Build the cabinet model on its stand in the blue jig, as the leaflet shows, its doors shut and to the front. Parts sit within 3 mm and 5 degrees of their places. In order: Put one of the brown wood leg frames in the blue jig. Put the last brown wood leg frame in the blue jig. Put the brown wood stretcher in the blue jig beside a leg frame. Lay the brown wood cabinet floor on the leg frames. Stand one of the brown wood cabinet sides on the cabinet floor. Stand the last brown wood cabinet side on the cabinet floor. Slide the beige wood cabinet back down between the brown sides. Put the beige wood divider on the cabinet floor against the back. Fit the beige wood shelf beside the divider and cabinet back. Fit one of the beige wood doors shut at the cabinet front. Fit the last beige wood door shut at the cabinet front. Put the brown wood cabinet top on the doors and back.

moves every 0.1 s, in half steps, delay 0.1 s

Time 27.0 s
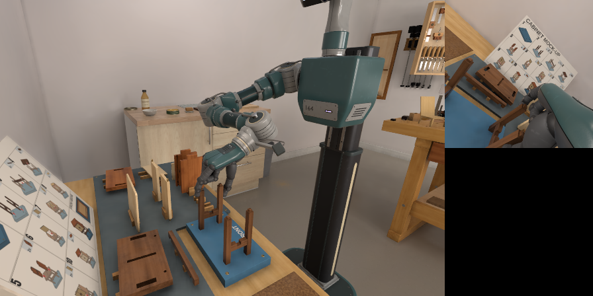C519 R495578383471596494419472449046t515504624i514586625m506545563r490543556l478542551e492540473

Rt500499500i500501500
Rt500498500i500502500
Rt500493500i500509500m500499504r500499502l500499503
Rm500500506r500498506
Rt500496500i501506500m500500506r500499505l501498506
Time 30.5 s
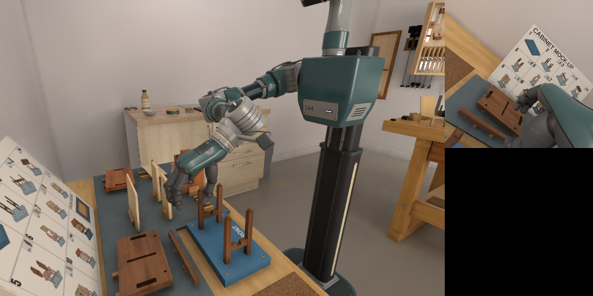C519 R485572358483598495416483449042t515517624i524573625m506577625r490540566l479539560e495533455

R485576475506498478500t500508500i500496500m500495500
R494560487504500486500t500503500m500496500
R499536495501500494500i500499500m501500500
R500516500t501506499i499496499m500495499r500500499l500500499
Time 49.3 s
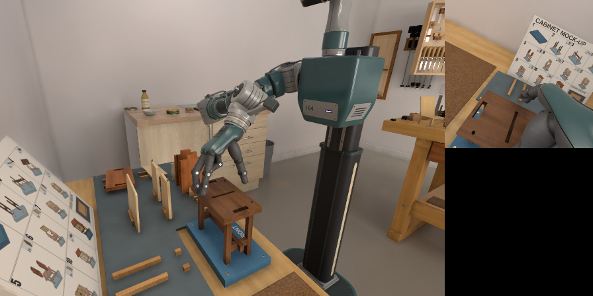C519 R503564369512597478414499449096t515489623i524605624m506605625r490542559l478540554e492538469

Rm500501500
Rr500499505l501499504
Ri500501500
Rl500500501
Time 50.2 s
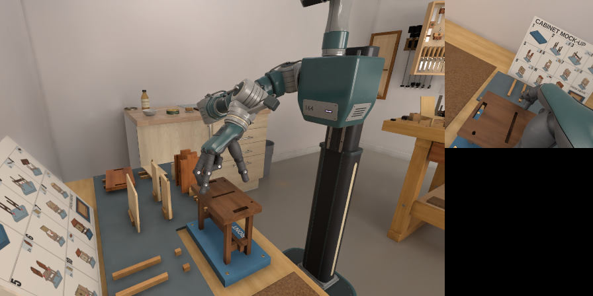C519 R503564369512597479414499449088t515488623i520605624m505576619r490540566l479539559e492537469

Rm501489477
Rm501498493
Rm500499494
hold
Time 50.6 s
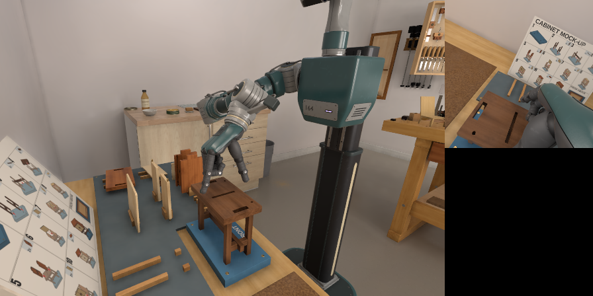C519 R503564369512597479414499449070t515488623i515601625m506544579r490540566l479539559e492537469

R502494501t500508501i500498500
R498476508498500503500t500509501i500496500
R490454517495502509500t500508501
R477442538492502516500i500501499
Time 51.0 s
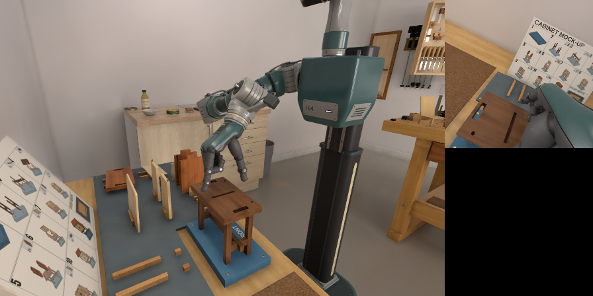C519 R503562370511597478414498449061t515494624i515596627m506544574r490540566l479539559e491536469

R468440560489502522500i500503498
R464450579488502523500i500504498e481476586
R463462588491502523500t500504501i500505499
R465478593493502519500t500514501i500495501m500500498r500501498l500501499
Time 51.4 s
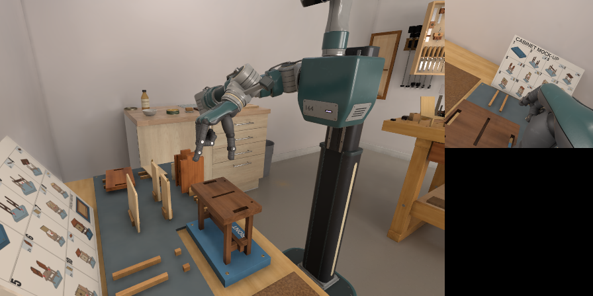C519 R496549382496595470415482451056t515497624i515593627m506544574r490540566l479539559e487532482

R468488595496502514500t500499500i500504498m501500500r500501500l500501500
R470500596i500503498l500500501e515488619
R472508597502502501500m500500501r500500501e524480619
R473518598504502498500
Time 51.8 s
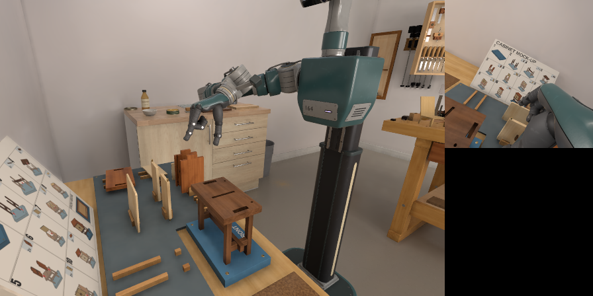C519 R487546403486593467417471453053t515501625i515593627m507544574r490541566l478539559e488529507

R475524595507502497500i500504498
R478532590508502495500i500506498
R484538577506502494500t500511501i500498500m500500499r500500499l501500499
R491538553t501522501i501486502m500500497r500500497l501500497
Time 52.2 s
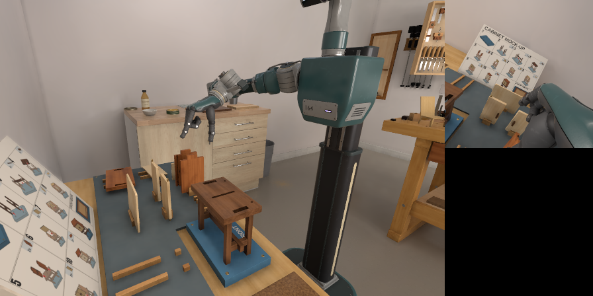C519 R481552424488595471415475453056t515497625i515593627m506544574r490541566l478539560e496525531

R497534528t501530499i501476501
R499520509t501523498i501480499m500500497r500500497l501500497
R502506501503500499500t499480499i499518497m500500503r500500502l500500502
Rt499497501i499501498m500500502l500500502
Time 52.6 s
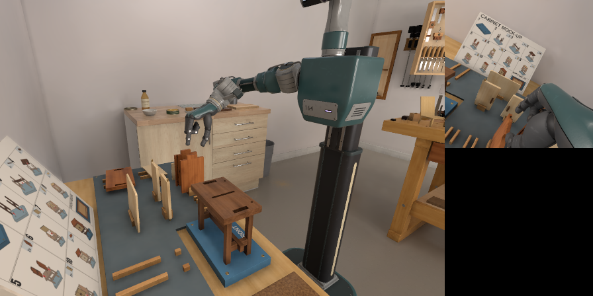C519 R479559432489595472415476454017t516525625i516571629m506544571r490541563l479539557e502524540

R503498499500500500500t500499499i499500497m500500502
Rt500505499i500494498m500500501l500500501
Rt500493499i500507499
Rt500485500i500514500
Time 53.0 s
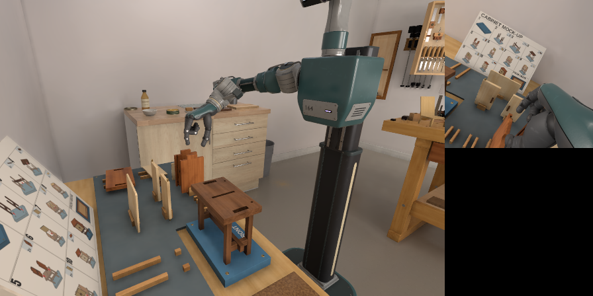C519 R479559432489596473415477453024t515520625i515575626m506544573r490541565l479539559e502524540

Rt500482500i500517500
Rt500486499i500514499
R503512499
R501530498
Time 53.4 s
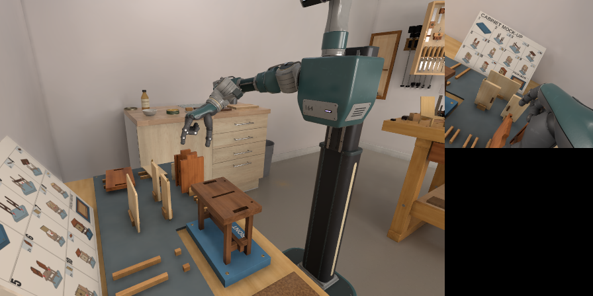C519 R479559432489596473415477453053t515501625i515593626m506544574r490541566l479539559e502524540

R501540498
R500540500t500499500
R503536499
R504532500e504502505
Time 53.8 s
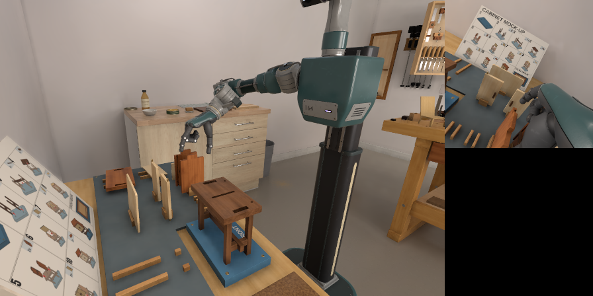C519 R479566432489596473415477453057t515498624i515597625m506544574r490541566l479539559e503527540

R503522499
hold
hold
hold
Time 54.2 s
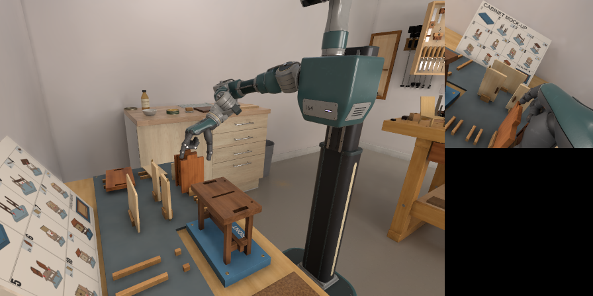C519 R479571432489596473415477453058t515497624i515597625m506544574r490541566l479539559e503527540

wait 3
R501498498
hold
hold
Rt500503500i500497500
Rt500507500i500493500
hold
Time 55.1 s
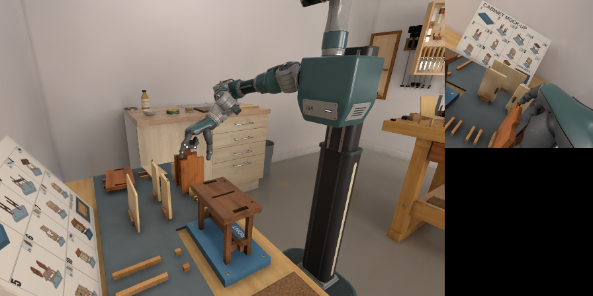C519 R479571432489596473415477453057t515498624i515596625m506544574r490541566l479539559e503527540

Rt500506500i500493500
Rt500506500i500493500
Rt500506500i500493500
Rt500506500i500494500
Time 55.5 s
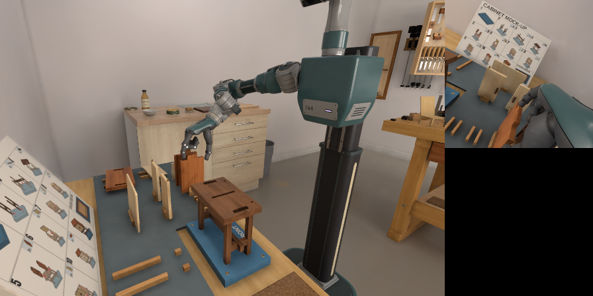C519 R479571432489596473415477453044t515506624i515587625m506544574r490541566l479539559e503527540

Rt500505500i500494500
Rt500503500i500497500
Rt501513500i501487500m500500498r500500499l500501499
Rt501523498i502478497m500500497r500500497l500500497
Rt501527496i502474495m500500497l501500497
R503498499m500500497r500500497l501500497
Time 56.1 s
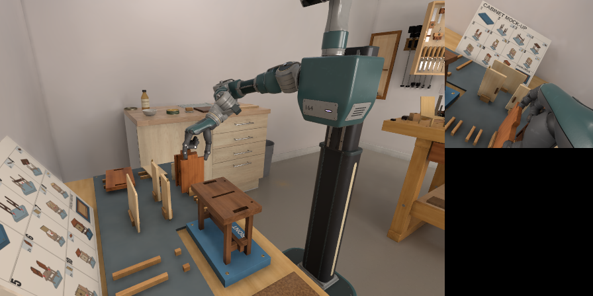C519 R479571432489596473415477453037t515510624i515581625m506544572r490541565l479539558e503527540

R503480499t502528495i503474495m500500497r500500497l501501498
R504454498i503474495m500500497l500500498
R508434484m500500497r499500497l500500498
R513424466
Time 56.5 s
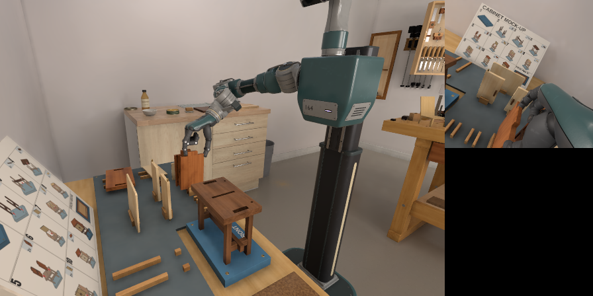C519 R479567432489596473415477453036t515511624i516581625m506544569r491541561l479540555e502526540

R520424444m500500497r500501497l500501498
R523432427e450500416
R527438420m500500497r500501498l500501498
R531442418
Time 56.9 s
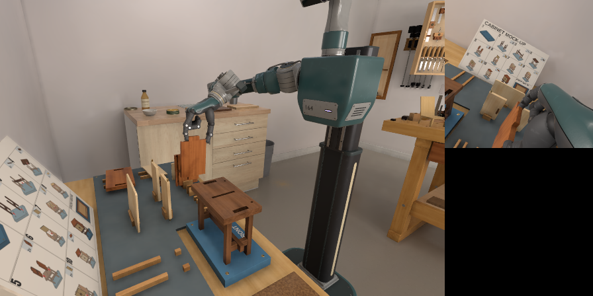C519 R482551421489596472415477453037t515511624i515581625m506544565r490541558l479540553e494526526

R531446418
R532446416m500501499r500501499l500501499
R535448416e479474392
R537452415503500499500
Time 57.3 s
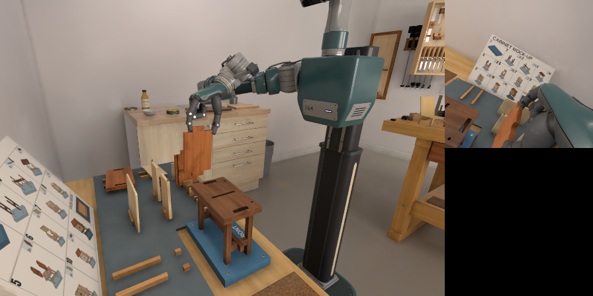C519 R488539403489596473415477453037t515511624i515581625m506544563r490542557l478541551e486524502

R538456413
R541460413
R543464414
R546468413e518468404
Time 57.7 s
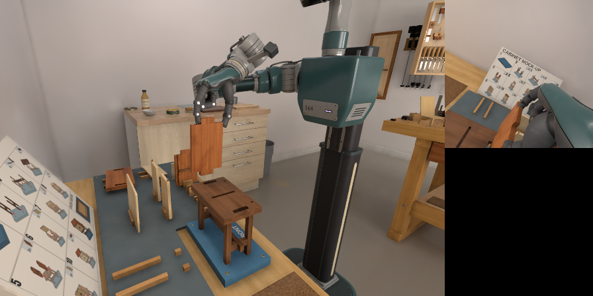C519 R496529384490596474414478453037t515511624i515581625m506545563r490542556l478542551e485518477

R551476412
R554486414500500500500e527460416
R556508422e528464430
R555528435
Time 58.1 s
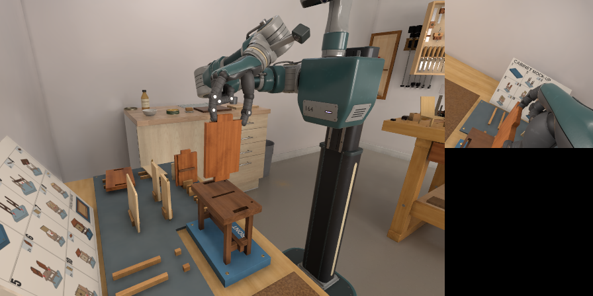C519 R506525365490596474414479453037t515511624i515581625m506545563r490542556l478542551e491510456

R541540459
R522546483
R508530498
R503510502
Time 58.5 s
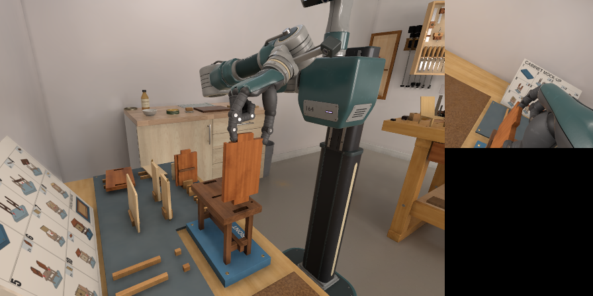C519 R515533355490596475414479453037t515511624i515581625m506545563r490542556l478542551e496511446

hold
R503500499
R503500499
R504504500
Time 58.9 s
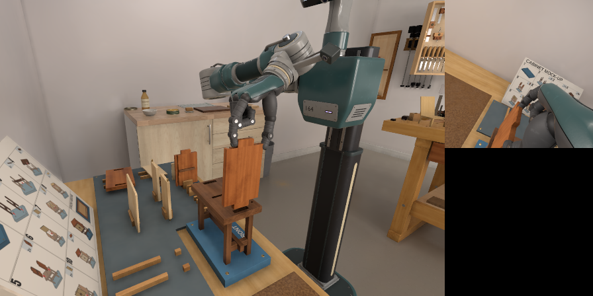C519 R515534355490596474414478453037t515511624i515581625m506545563r490542556l478542551e496512446

R505508499500498500500
R505508499
R504504500
R503506502
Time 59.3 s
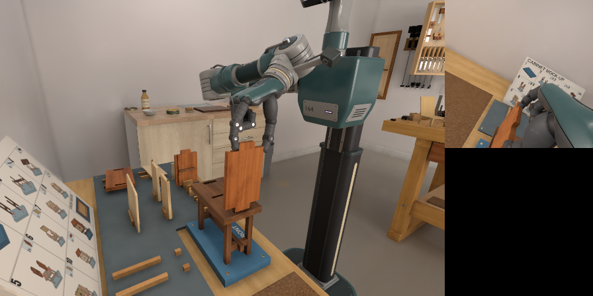C519 R515536355490596474415479452037t515511624i515581625m506545563r490542556l478542551e496513446

R502510501
R503516499
R503524499
R503524499
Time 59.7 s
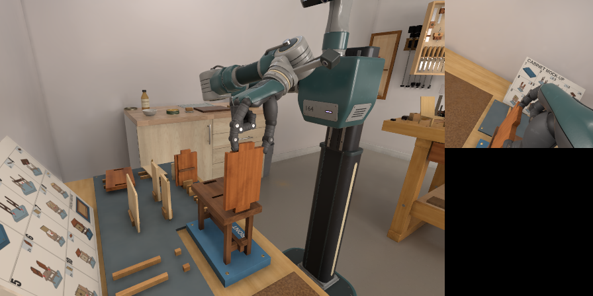C519 R515536355490596473415478453037t516512624i515582625m506545563r490542556l478542551e496514447

Rt500525496r499501499
hold
hold
hold
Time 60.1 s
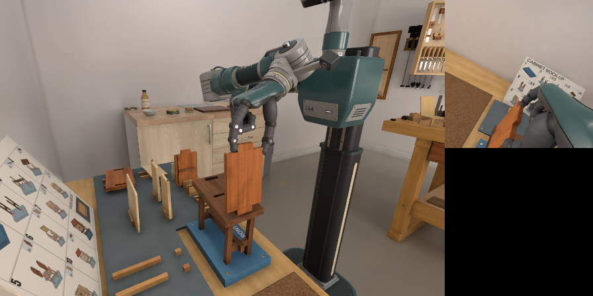C519 R515537355490596473415478453036t516513624i515583625m506545563r490543556l478542551e496515447

hold
R503494499t502527495
R503482502
R503478502
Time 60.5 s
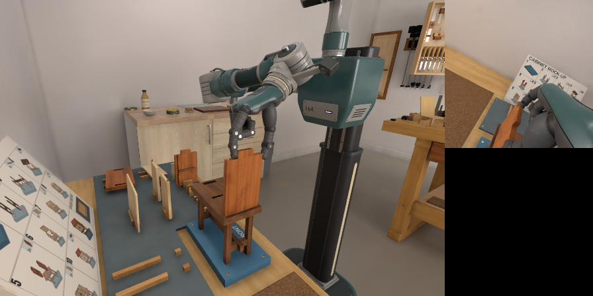C519 R515539355491596474415479452037t515511624i515582625m506545563r490543556l478542551e496515447

R503480499
R503488499
hold
hold
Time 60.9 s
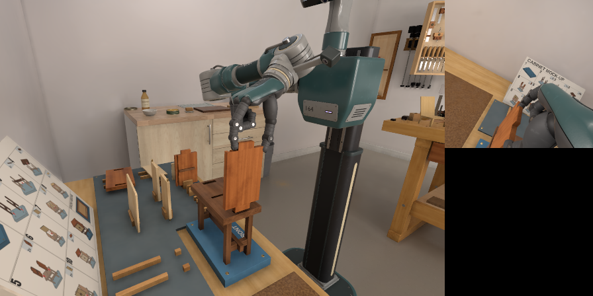C519 R515535355490596474415479452037t515512624i515582625m506545563r490543556l478542551e496514446

hold
hold
R502500501
Rt503527495
hold
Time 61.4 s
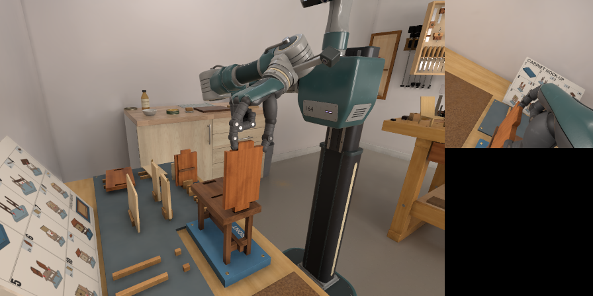C519 R515535355490596474415479452037t515512624i515582625m506545563r490543556l478542551e496514446

hold
R499498502501500498500
R496496502502500497500
R499496502502500497500
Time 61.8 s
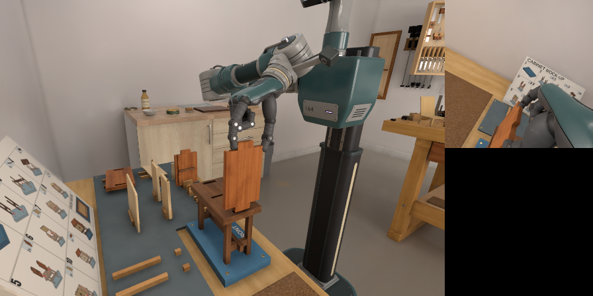C519 R515535355491596475415480452037t516512624i515582625m506545563r490543556l478542551e496514447

Re500494500
R503498499
hold
hold
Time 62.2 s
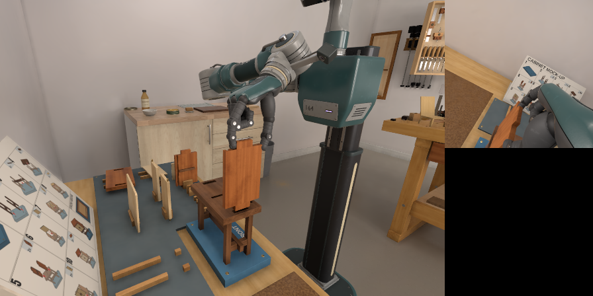C519 R515535356492597475414481452037t516512624i515582625m506545563r490543556l478542551e495513447

R502500501
R499500502
R500502500500498500500
R503506499
R503510499
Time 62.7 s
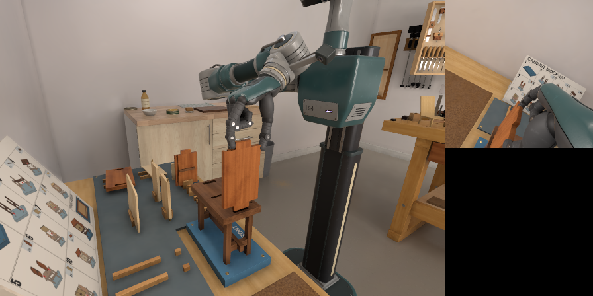C519 R514535356493597475415481452037t516512624i515582625m506545563r490543556l478542551e495513448

R503512499
R503514502
R503514502
R503510499
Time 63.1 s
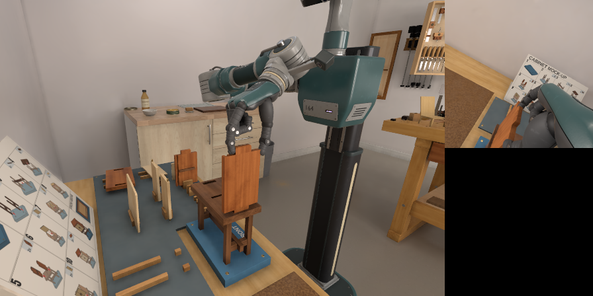C519 R514538356493597475415481451037t516512624i515582625m506545563r490543556l478542551e495515448

hold
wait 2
Rt501514499i501486499
Rt500499500i500499500
Ri500501500
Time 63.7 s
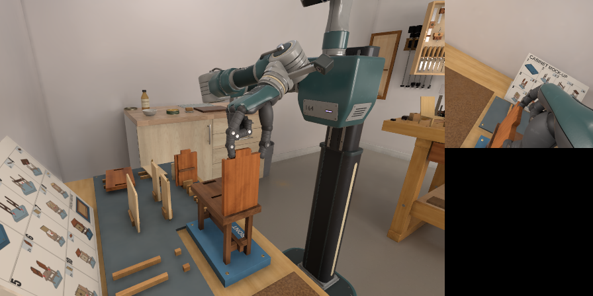C519 R514539356493597475415481451037t516511624i515582625m506545563r490543556l478542551e495516448

Rt500499500i500502500
Rt500499500i500502500
Rt500498500i500502500
Rt500492500i500508500m500499504r500499504l500499503
Rt499490500i500510500m500498507r500499503
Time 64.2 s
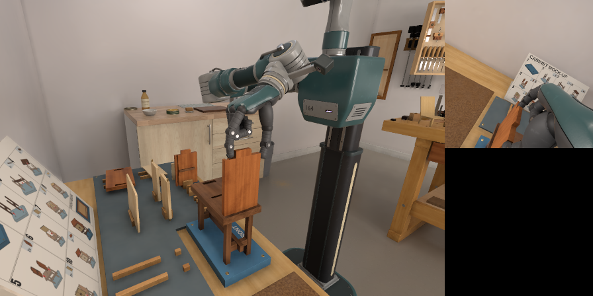C519 R514539356493597475415481451043t516507624i515585625m506545563r490543556l478542551e495516448

Rt499493500m500498507r500498507l501498506
Rm500500506r500499504l501499504
Rm500501505l500500503
Rr500500502l500500502
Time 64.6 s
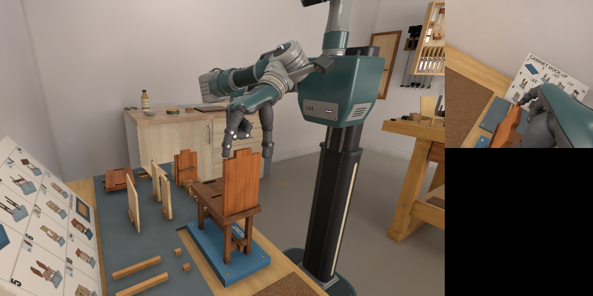C519 R514539356493597475415481451055t515499624i515594625m506543571r490541562l478540557e495516448

hold
Rr500500502
Rr500500502l501500501
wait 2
R502472501t500498500i500502500l500499501
R499444502r500499501
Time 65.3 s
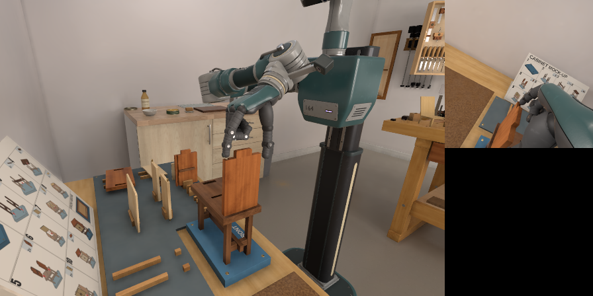C519 R514539356493597475415481451055t515499624i515594625m506544574r490541565l479540559e495516448

R485428510498500503500e491456511
R466428522497500505500
R447444545496500507500
R437466565495500509500
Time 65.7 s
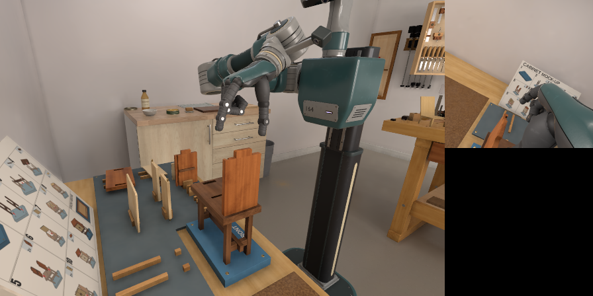C519 R510525358491596474415479452058t515497624i515596625m506544574r490540566l478539560e493508450

R438488579495502509500
R444502585495502509500
R450514587496500507500e476520605
R454522587498500503500e484518612
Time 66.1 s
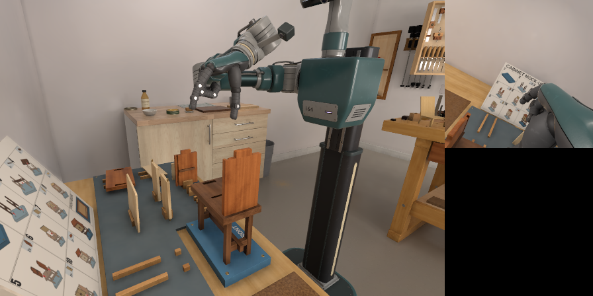C519 R496521374485594470416471453058t515497624i515596625m506544574r490540566l478539560e486510469

R459526587e491522611
R463532588e500522612
R468538588501500498500
R471536587502500497500
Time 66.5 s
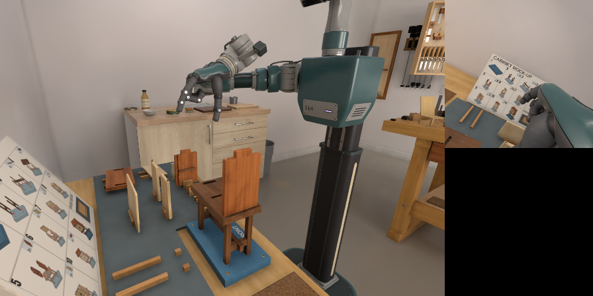C519 R486528394483594469417470454058t515497624i515596625m506544574r490540566l478539560e484514494

R472540588503500495500
R473542587503500495500
R476546586
R479548585502500497500
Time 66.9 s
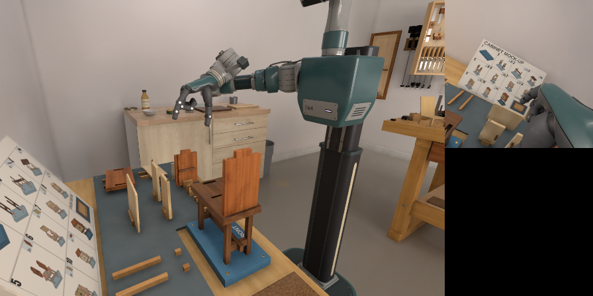C519 R479536413486594470416473453058t515497624i515596625m506544574r490540566l478539560e489518518

R479550585503500495500
R482552585
R485554580502500497500
R488554570
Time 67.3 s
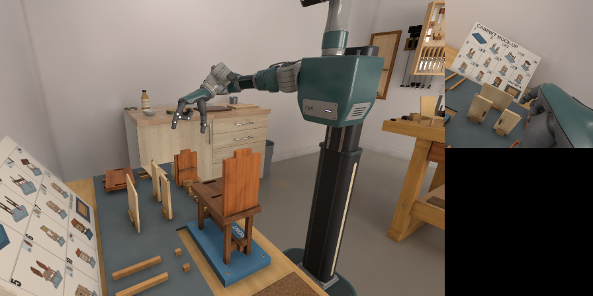C519 R474548432489595472415476453058t515497624i515596625m506544574r490540566l478539560e501518540

R493548550
R498536527
R501520510
R501506503
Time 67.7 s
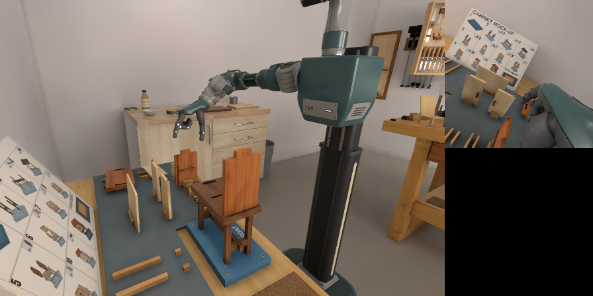C519 R472558444490595472415477453058t515497624i515596625m506544574r490540566l478539560e510515551

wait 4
R504498498
hold
hold
hold
R503518499
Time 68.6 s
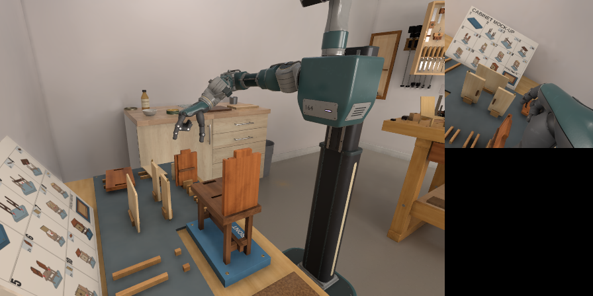C519 R472559444490596472415477453058t515497624i515596625m506544574r490540566l478539560e510515551

R503536499
R503542499
R503538499
R503534499
